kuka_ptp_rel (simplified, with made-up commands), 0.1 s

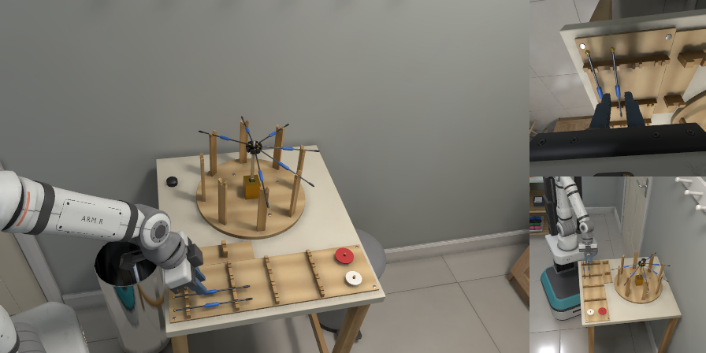R joints -10 -6 141 -24 27 48, 424 21 55, 38 -12 -92, 31 95 0, 20. Torso joints 285. Camera 235 -482 880, 40 61 -69, 87 -50 6

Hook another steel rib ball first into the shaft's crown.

PTP_REL {A1 -0.07, A2 0.15, A3 0.01, A4 -0.15, A5 -0.09, A6 0.22}
